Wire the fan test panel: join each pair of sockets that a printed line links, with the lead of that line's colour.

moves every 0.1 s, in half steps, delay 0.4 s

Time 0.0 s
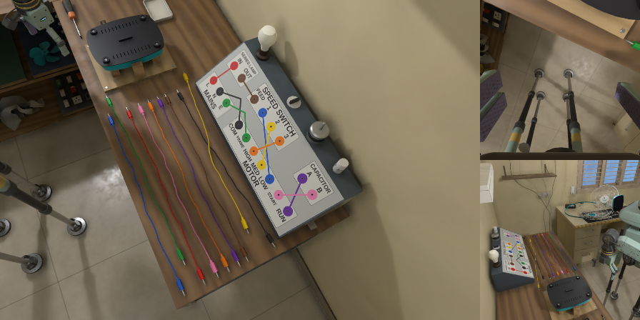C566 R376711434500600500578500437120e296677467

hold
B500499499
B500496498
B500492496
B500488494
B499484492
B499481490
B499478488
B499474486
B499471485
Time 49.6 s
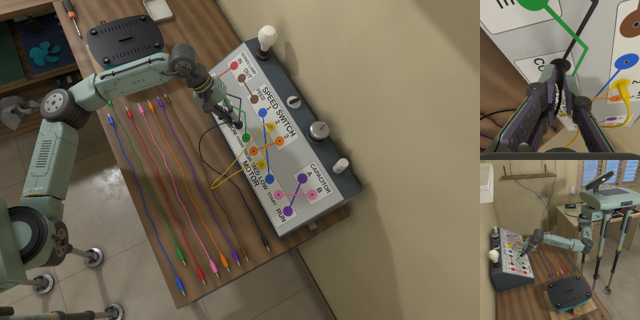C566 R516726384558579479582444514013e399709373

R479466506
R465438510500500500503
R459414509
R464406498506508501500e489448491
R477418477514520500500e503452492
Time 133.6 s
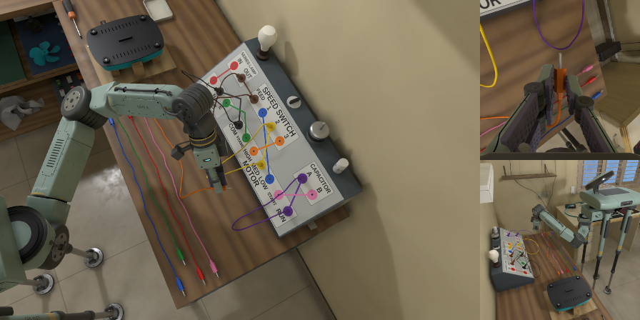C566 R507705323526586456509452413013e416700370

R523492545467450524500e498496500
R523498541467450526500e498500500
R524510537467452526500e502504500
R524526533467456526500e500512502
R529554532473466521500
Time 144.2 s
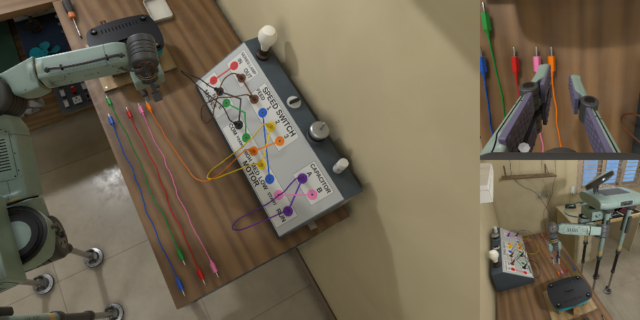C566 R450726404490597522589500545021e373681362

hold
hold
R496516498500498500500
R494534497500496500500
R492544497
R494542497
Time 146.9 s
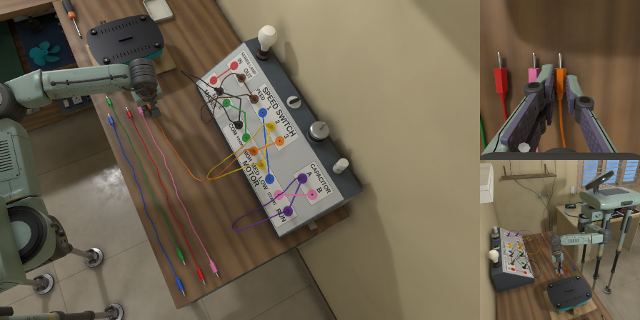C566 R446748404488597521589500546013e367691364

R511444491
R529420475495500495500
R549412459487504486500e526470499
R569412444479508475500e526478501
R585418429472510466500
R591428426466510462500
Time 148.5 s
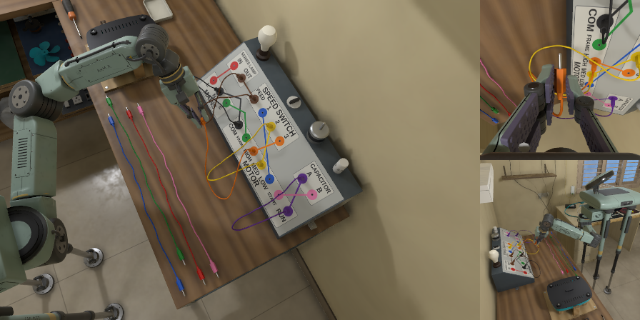C566 R496705369548582470585464538013e388696371

R615518477485502474500e575546493
R591534493
R572548506
R549546514
R531540514
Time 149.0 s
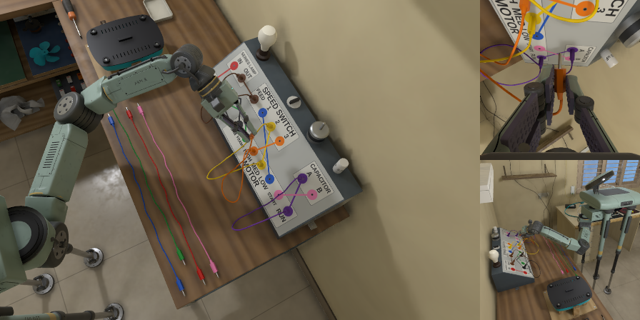C566 R529700357570551449572445543013e409712372

R515524510
R506510503
hold
hold
hold
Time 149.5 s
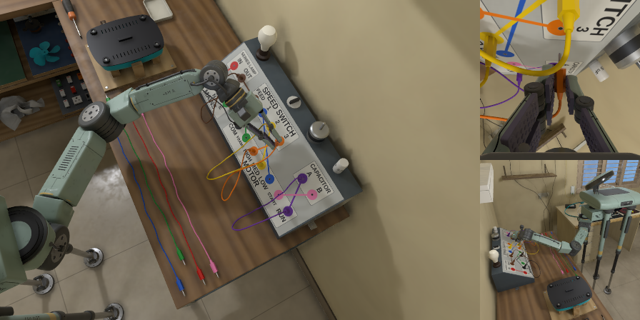C566 R546710358572545448568443545013e421719370

R501508506
R505516511
R507516513
R505512509
R503508506
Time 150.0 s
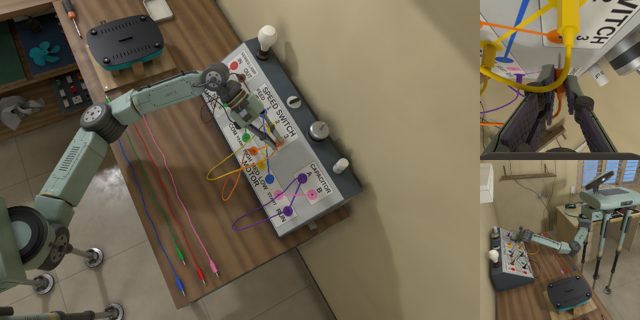C566 R547711359572545448568443545013e422719370

R501508506
R502506504
R502504504
hold
hold
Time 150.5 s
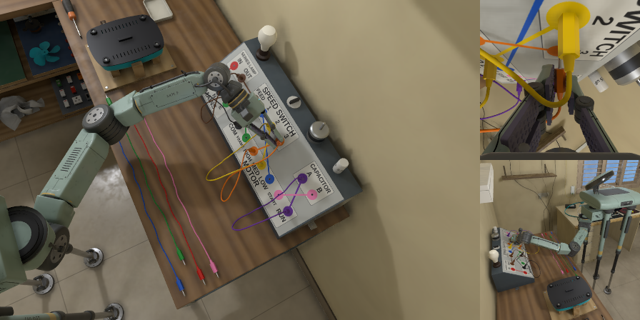C566 R548714361572545448568443545013e423721369

R500502500500500500500
hold
hold
R500502504
R497504508
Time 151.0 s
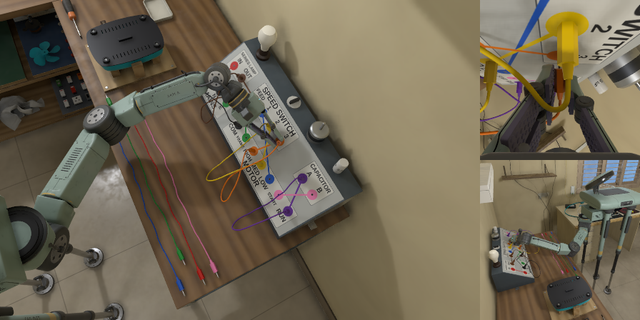C566 R548715362573545448568443545013e423721369

R494504513
R494506515e494496501
R494508515e492492503
R494508513504498502500e492492503
R497508512513490510500
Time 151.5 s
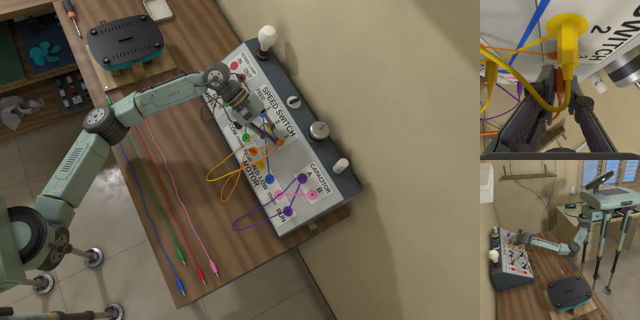C566 R548715362572545447568442545013e423722369

R501506506522480517500
R502502502526476519500
R500502500526478517510
R500502502517486510505
hold
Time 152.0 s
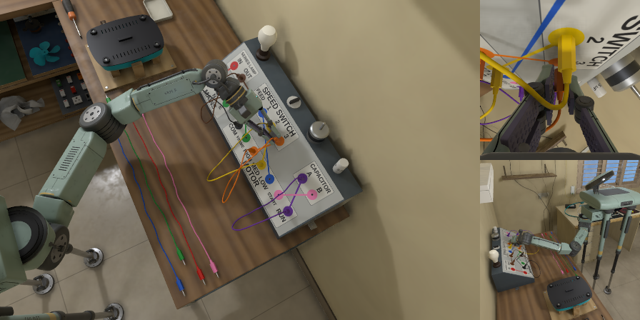C566 R546716365573550453568442545013e421720370

hold
R498496498502500502500
R495488493511492507500
R491480489519484512500
R491480491515486510500
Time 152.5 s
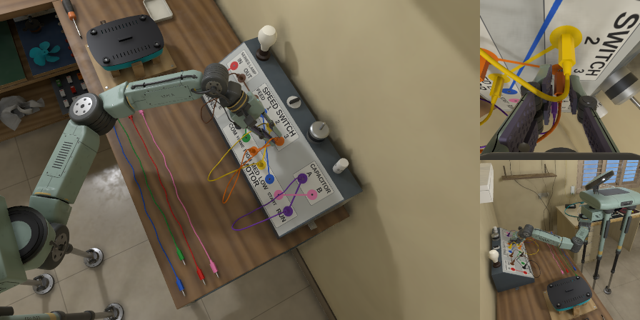C566 R546716365572563471568442545018e418709371

R494490497e492472497
R498500502e496490500
hold
hold
R500500498500502500482
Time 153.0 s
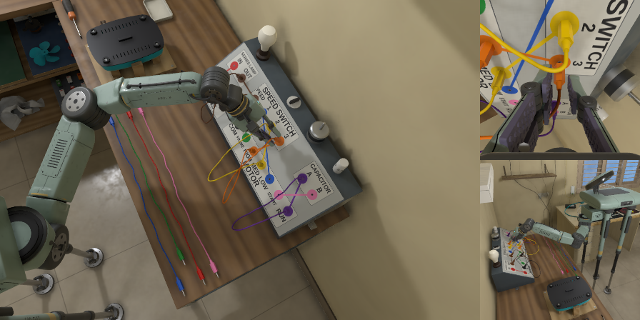C566 R545713363570570484568442545018e417700370

hold
R500500500500500500500
hold
hold
hold
hold
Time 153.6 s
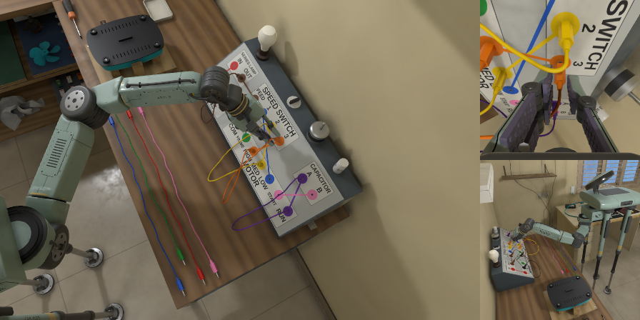C566 R545713363570570483568442545014e416699370

hold
hold
R502504502
R506510503
R507514505
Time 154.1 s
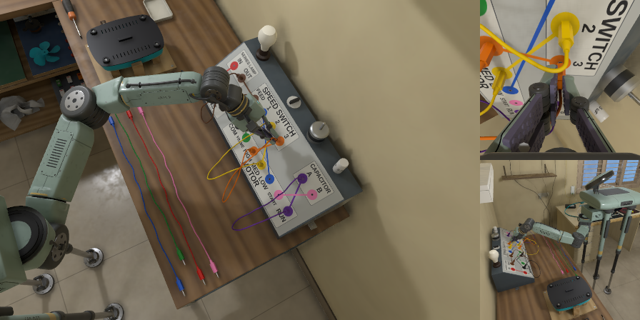C566 R545713363570570483568442545005e416699370

R509518505
R511520507
R513524508
hold
R511522505
R509520507
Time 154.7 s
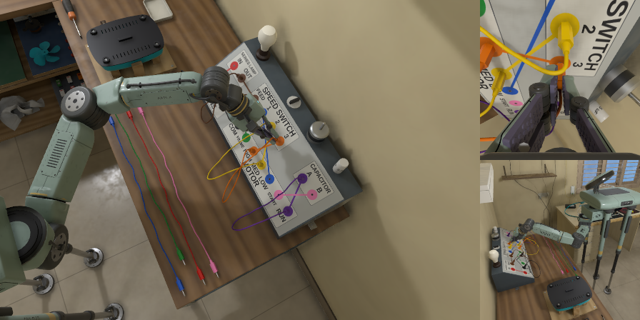C566 R545713363570569483568442545005e417700370

hold
hold
R505514505
R502508502
R498504500
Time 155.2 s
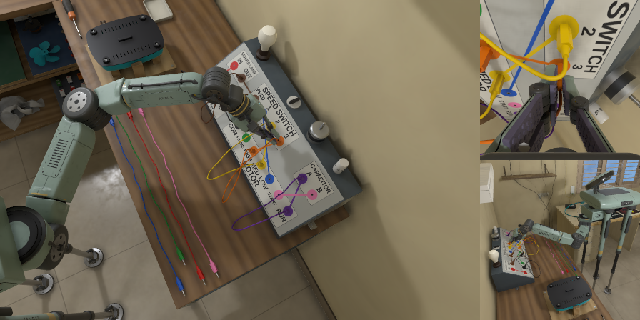C566 R546714364570569483568442545005e418701370

R498502500
R498500500
hold
hold
R498500500500500500512
hold
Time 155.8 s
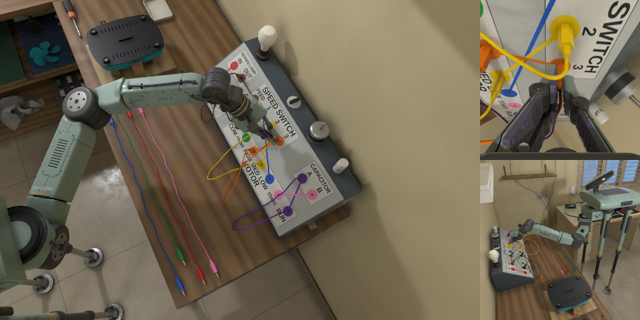C566 R546714364570569483568442545005e417700370

hold
hold
hold
hold
R490488503
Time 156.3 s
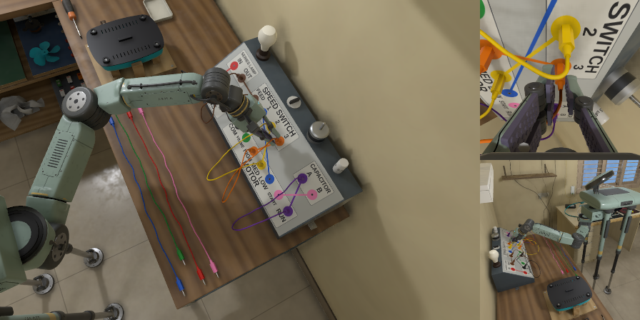C566 R545714364570569484568442545012e417700370

R471468507
R453440507500500500503e466468500
R440416499e460454497
R443420487508510501500e466460496
R455448471524526503500e487468494
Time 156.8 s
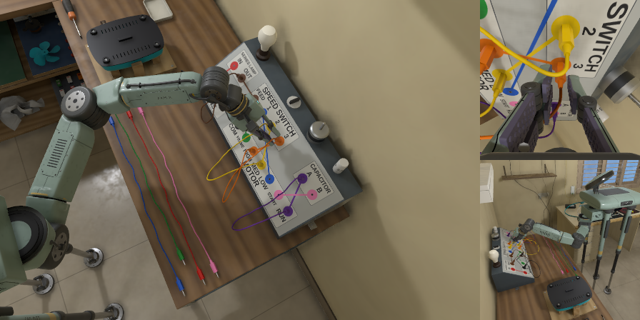C566 R544712364570570484568442545018e416700370

R466474460536540504500e497476494
R473492455540546503500
R475500453538548502500
R474504451538550504500
R474508447538552504500e506492497
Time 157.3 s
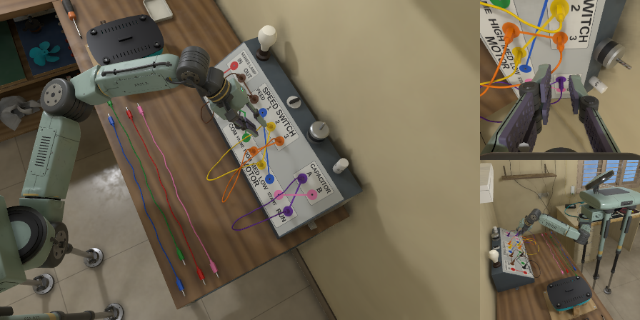C566 R531696362568571483572439535021e408691369

R471510442538554502500e502494498
R469510438536554502500e504496498
R469512438532554504500e508498499
R469514436532556504500e512498497
R469514434530556502500e514500498
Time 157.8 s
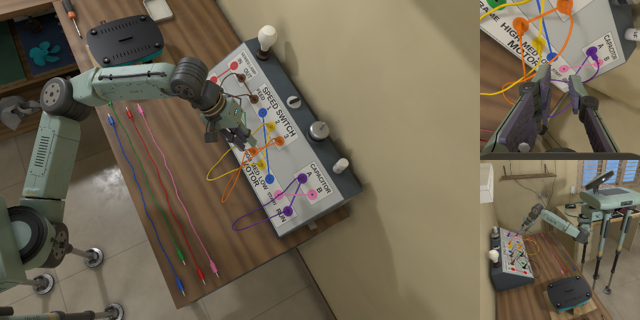C566 R523696347557580482575440472021e408689369

R472514432528556501500e516500498
R474516432526556503500e523500497
R474520432526558503500e525502497
R478520433524558501500
R480520433524558501500
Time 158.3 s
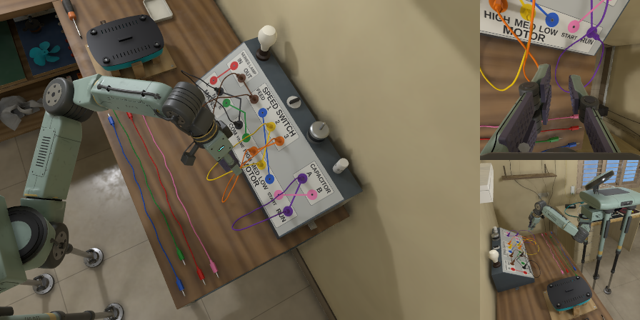C566 R515699330547586481548457423021e410688368

R484522434522560503500
R486524434520562502500e546504489
R489526436518560502500e546504487
R491528437518562500500e550508486
R495530437516562500500e554514484
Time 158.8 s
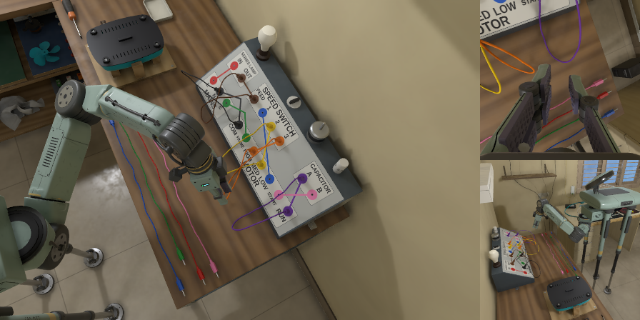C566 R508704312535592480500479402021e417689367

R497532439514562502500e556516482
R497534439512562501500e557518480
R499538437510562499500e557518476
R499540439508558499500
R499546443506546501500
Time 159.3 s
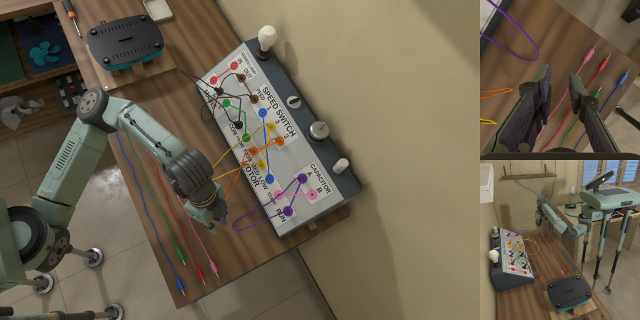C566 R506712295523595479447494416021e430691364

R498558447504528500500
R499566460502512500500
R499562478e506528503
R499544490e500518504
R500520498498500500500
